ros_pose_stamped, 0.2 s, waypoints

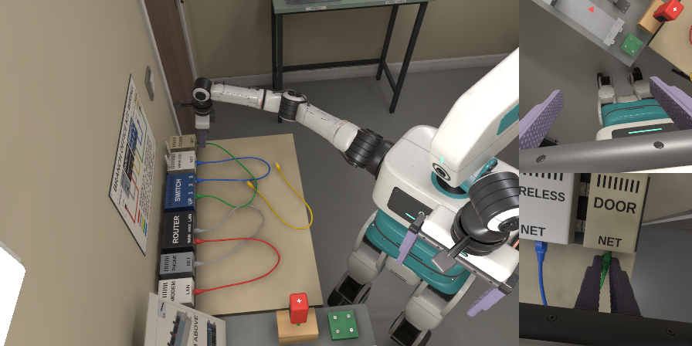R 201 -812 948, 11 -10 -99, -67 -74 0, 12. L 359 93 1378, 0 0 -100, 0 -100 0, 128. Base. Camera 764 77 2075, -42 -44 -79, -69 73 -4
right_pose: {position: {x: 0.2015, y: -0.8122, z: 0.9481}, orientation: {x: 0.931, y: -0.358, z: 0.070, w: 0.027}}
right_gripper: {position: 0.0121}
left_pose: {position: {x: 0.3594, y: 0.0926, z: 1.3780}, orientation: {x: 1.000, y: 0.000, z: 0.001, w: 0.001}}
left_gripper: {position: 0.1280}
base: {forward: 0.0000, left: 0.0000, turn_left: 0.000}

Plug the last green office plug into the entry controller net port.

right_pose: {position: {x: 0.2136, y: -0.8225, z: 0.9455}, orientation: {x: 0.929, y: -0.355, z: 0.098, w: 0.037}}
right_gripper: {position: 0.0001}
left_pose: {position: {x: 0.3611, y: 0.0901, z: 1.3775}, orientation: {x: 1.000, y: 0.000, z: 0.000, w: 0.000}}
base: {forward: 0.0001, left: -0.0001, turn_left: 0.000}
